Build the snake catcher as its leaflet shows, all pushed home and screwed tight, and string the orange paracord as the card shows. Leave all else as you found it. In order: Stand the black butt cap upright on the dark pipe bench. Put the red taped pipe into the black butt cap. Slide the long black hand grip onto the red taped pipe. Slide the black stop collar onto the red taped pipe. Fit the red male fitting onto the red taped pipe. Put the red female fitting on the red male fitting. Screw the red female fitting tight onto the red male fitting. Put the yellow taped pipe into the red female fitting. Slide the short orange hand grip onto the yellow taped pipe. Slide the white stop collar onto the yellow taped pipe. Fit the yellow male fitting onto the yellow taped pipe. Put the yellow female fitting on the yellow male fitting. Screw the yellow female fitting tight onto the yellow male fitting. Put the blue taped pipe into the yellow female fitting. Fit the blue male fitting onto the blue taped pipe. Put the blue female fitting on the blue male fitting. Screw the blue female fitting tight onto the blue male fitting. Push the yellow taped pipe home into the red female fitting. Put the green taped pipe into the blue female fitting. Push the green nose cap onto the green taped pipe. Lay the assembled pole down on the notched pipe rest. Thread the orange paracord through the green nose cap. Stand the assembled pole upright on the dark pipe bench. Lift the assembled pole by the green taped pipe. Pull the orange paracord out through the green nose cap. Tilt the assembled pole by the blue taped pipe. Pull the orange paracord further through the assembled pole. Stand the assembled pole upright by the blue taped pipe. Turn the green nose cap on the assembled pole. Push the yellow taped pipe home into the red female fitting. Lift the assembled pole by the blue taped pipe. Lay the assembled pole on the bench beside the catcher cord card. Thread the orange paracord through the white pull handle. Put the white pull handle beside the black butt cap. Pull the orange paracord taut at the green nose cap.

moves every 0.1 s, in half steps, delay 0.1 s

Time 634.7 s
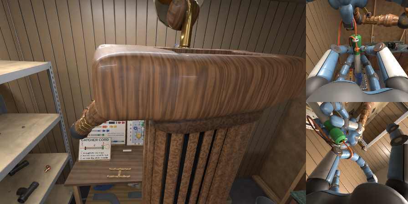C523 R485543521412547490453412495000t500493663i615500677m500507663r385500677e645544516 L495571518600497505501432426025t500523677i522496677m503478677r477503676e400625428

hold
R506502495501500493500t500503496i502500499m500493494r498500499
R514506496502500486500t500495498i513500494m500503497r488500494e497466499
R518506496504500479500t500485500i519500490m500515499r481500490
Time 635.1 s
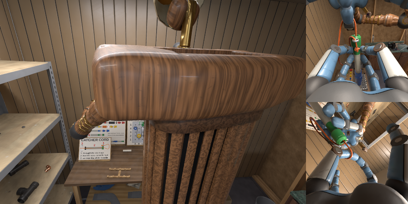C523 R486544521414550491450413495000t500492662i616500676m500507663r384500676e645543516 L495571519600497505501432426025t500523677i522496677m503478677r477503676e400625428

R521508497504500474500t500485501i523500486m500521501r476500486
R521510497503500472500t500485501i517500488r481500487
R521512497503500472500i513500489r487500490
R522512499503500472500e479440498
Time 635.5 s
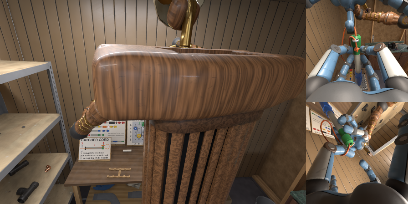C523 R491547521425566492435425493031t500475663i640500662m500526663r359500662e644531515 L495571518600497505501432426025t500523677i522496677m503478677r477503676e400625427

R523512498503500472500i504500496m500501500
R529512496504500474500
R534512498504500479500
R544514500502500486500
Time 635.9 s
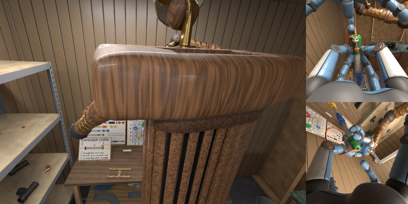C523 R498550522439579494422439491036t500473662i645500657m500528663r354500658e641520513 L495571519600497505501432426025t500523677i522496677m503478677r477503676e400625427

R553514501e529508483
R563510503501496502500e545530478
R568506505501492508500e553554476
R567502507503486516500
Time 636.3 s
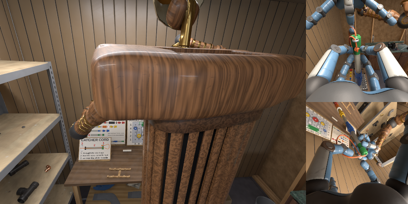C523 R510553523441580493420441489036t500473662i645500657m500528663r354500658e649521508 L495571518600497505501432426025t500523677i522496677m503478677r477503676e400625427

R561494510505478526500
R551490512507474530500 L498498496
R541486513507472530500e521618488
R536486512505472531500e509606490
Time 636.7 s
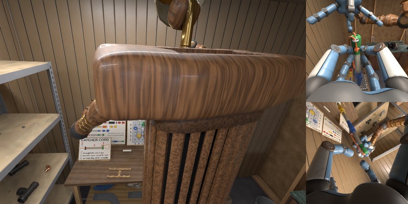C523 R523552526428568486437427474036t500473662i646500657m500528663r354500658e661545502 L496571518600497505501432426025t500523677i522496677m503478677r477503676e400625427

R535486509506472532500e497606493
R535484509506474532500
R537484510507474530500
R537484510507472530500
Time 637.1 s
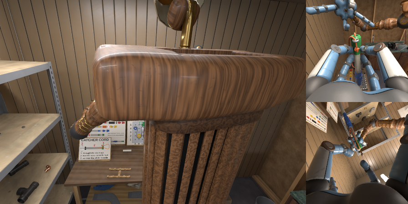C523 R531548529417549473463416459036t500473662i646500657m500528663r354500658e662568499 L495571518600497505501432426025t500523677i522496677m503478677r477503676e400626427

R535486511506472532500e466572507
R535486511506472532500e465558509
R535484509505472531500
R533484510505472531500
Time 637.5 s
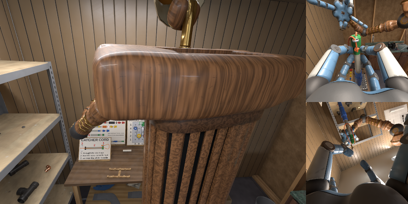C523 R540544531415530457494414450036t500473662i646500657m500528663r354500658e656585499 L496571518600497505501432426025t500523677i522496677m503478677r477503676e400625427

R531484510508472532500
R533484510508472532500
R533484510505472531500e454518525
R531484510505474531500e457510526
